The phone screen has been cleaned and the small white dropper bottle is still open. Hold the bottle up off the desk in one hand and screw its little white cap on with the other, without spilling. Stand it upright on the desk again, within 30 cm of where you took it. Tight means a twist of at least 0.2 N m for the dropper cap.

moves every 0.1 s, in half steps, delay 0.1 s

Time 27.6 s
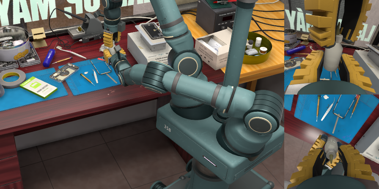C538 R474770686500600500531500595029e508661636 L474783685462500593593500538028e518735575

R500500500500384500500
R500500500500386500500
R500500500500384500500
R500500500500386500500
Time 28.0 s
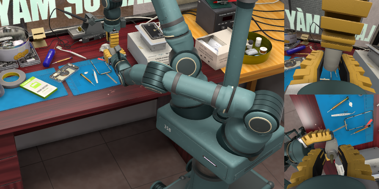C538 R474770686500600500452500588029e509661637 L474783685462500593593500538028e518735575

R500500500500386500500
R500500500500384500500
R500500500500386500500
R500500500500384500500
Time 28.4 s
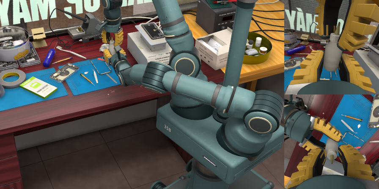C538 R474770686500600500403500526029e510661638 L474783685462500593593500538028e518735575

R500500500500386500500
R500500500500384500500
R500500500500384500500
R500500500500386500500
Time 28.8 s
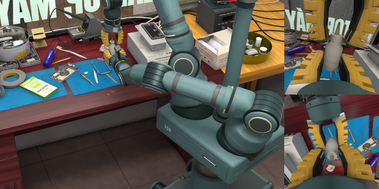C538 R474770686500600500415500448029e510661638 L474783685462500593593500538028e518735575

R500500500500384500500
R500500500500384500500
R500502500500386500500
R500502500500384500500
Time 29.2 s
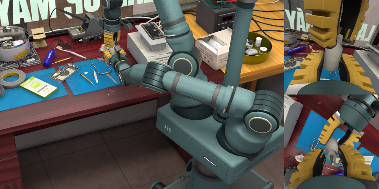C538 R474770686500600500480500402029e511661639 L474783685462500593593500538028e518735575

R500500500500386500500
R500500500500384500500
R500500500500386500500
R500500500500386500500
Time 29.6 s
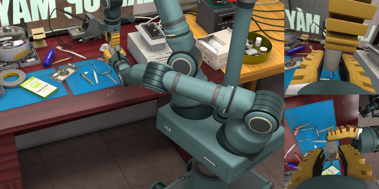C538 R474770686500600500557500418029e511661639 L474783685462500593593500538028e518735575

R500500500500388500500
R500500500500400500500
R500500500500420500500
R500500500500454500500
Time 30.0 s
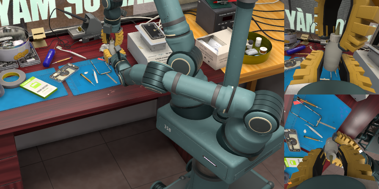C538 R474770686500600500597500474029e511661639 L474783685462500593593500538028e518735575

R500500500500484500500
hold
R500500500500500500470
hold
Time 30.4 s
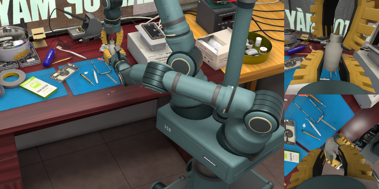C538 R474770686500600500598500481029e511661639 L474783685462500593593500538028e518735575

hold
hold
hold
hold
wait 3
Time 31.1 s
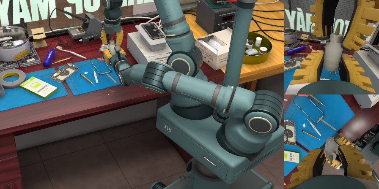C538 R474770686500600500598500481018e511661639 L474783685462500593593500538028e518735575

hold
R500502500500506500500
R500502500500524500500
R500502500500548500500
